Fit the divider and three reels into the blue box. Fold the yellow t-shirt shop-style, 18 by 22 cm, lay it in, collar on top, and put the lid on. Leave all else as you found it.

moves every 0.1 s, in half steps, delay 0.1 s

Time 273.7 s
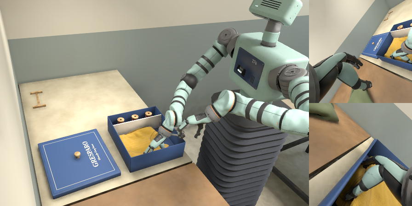C533 R520720477506599487415498447080t513490603i518589604m503590605e559663565 L547657446486599498598514514049t512491605i518430605m503430605e631602401

R498496508505492504500
R498496508503492503500
R498496508503492503500
R498496506506492502500
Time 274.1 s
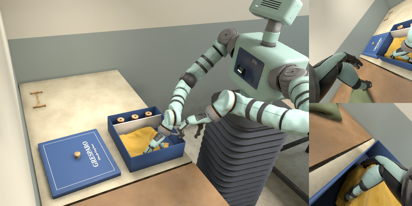C533 R519720478504599491418498442080t513490603i518589604m503590605e558662566 L547657446486599498598514514049t512491605i518430605m503430605e631602401

R500498506506492502500
R500498508503494503500
R498496508503496503500
hold
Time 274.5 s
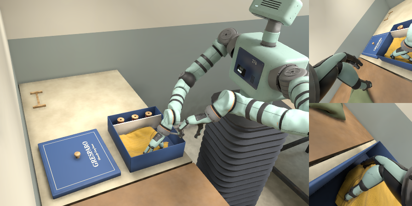C533 R519720480502600495422498438080t513490603i518589604m503590605e557661567 L547657446486599498598514514049t512491605i518430605m503430605e631602401

hold
hold
hold
hold
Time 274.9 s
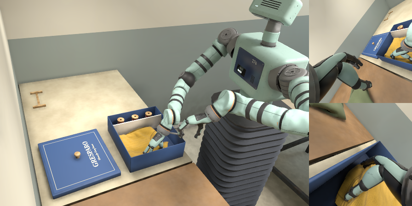C533 R519720480502600496422499437080t513490603i518589604m503590605e556661567 L547657446486599498598514514049t512491605i518430605m503430605e631602401

hold
R502490501
R503482499498500499500
R501478496498502499500
